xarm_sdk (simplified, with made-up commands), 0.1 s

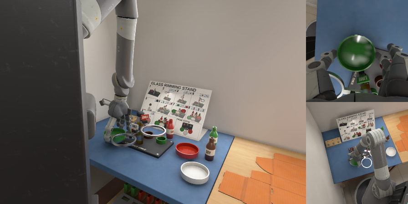R 404 -192 66, 10 13 -99, 84 -54 2, 111, tips 0 -70 176, 30 95 176, 0 64 178, -30 94 177. Base. Camera -484 -129 499, 92 -26 -29, -26 -96 5
arm.set_servo_cartesian([404.4, -192.2, 66.4, 179.1, -9.4, 57.3])
arm.set_gripper_position(621)
arm.move_thumb(0.0, -70.3, 175.8)
arm.move_index(30.3, 94.6, 176.1)
arm.move_middle(0.0, 64.2, 178.4)
arm.move_ring(-30.3, 94.2, 176.7)
base.move(0.0, 0.0, 0.0)

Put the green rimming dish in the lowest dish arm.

arm.set_servo_cartesian([404.4, -191.9, 84.3, 179.1, -9.4, 56.3])
arm.move_thumb(0.0, -70.4, 175.9)
arm.move_middle(0.0, 64.4, 178.4)
arm.move_ring(-30.3, 95.0, 176.5)
base.move(-0.1, 0.0, 0.0)
